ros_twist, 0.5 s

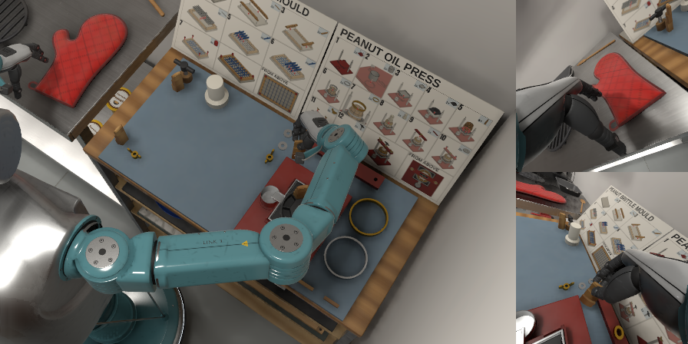R 521 -414 139, -12 22 -97, 84 54 2, 5, tips 15 37 124, 24 57 125, 6 56 125. L 415 281 121, 0 0 -100, -100 0 0, 96, tips 15 12 123, 21 -106 124, 4 -106 125. Base. Camera -57 -578 1387, 34 16 -92, 42 -91 -1

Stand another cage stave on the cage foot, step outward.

right_twist: {linear: {x: -0.191, y: 0.034, z: 0.070}, angular: {x: 0.00, y: -0.01, z: -0.70}}
right_gripper: {position: 0.000}
right_thumb: {thumb_x: 0.000, thumb_y: 0.000, thumb_z: 0.000}
right_index: {index_x: 0.000, index_y: 0.000, index_z: 0.000}
right_middle: {middle_x: 0.000, middle_y: 0.000, middle_z: 0.000}
left_twist: {linear: {x: 0.000, y: 0.000, z: 0.000}, angular: {x: 0.00, y: 0.00, z: 0.00}}
left_gripper: {position: 0.096}
left_thumb: {thumb_x: 0.000, thumb_y: 0.000, thumb_z: 0.000}
left_index: {index_x: 0.000, index_y: 0.000, index_z: 0.000}
left_middle: {middle_x: 0.000, middle_y: 0.000, middle_z: 0.000}
cmd_vel: {linear: {x: 0.000, y: 0.000}, angular: {z: 0.000}}
